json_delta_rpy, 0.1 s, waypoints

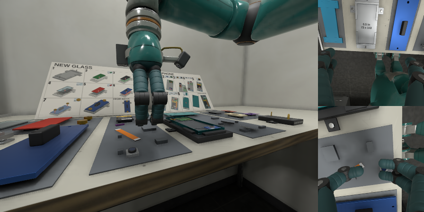R 367 -81 41, 0 -1 -100, -99 13 0, 24, tips 0 -21 129, 12 20 131, -12 20 131. L 367 217 215, 0 0 -100, 0 -100 0, 126, tips 0 75 145, 12 -74 147, -12 -74 147. Base. Camera 178 -33 88, 93 -36 -8, -36 -93 0

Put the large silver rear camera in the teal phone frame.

{"right": {"position": {"x": -25.2, "y": 27.3, "z": -5.8}, "rotation": {"roll": 0.1, "pitch": 0.3, "yaw": 7.1}, "thumb": {"thumb_x": 0.0, "thumb_y": -0.2, "thumb_z": 0.1}, "index": {"index_x": 0.0, "index_y": -0.3, "index_z": -0.1}, "middle": {"middle_x": 0.0, "middle_y": -0.3, "middle_z": -0.1}}, "left": {"position": {"x": 0.0, "y": -0.4, "z": -0.2}}, "base": {"forward": 0.2, "left": 0.3, "turn_left": 0.0}}
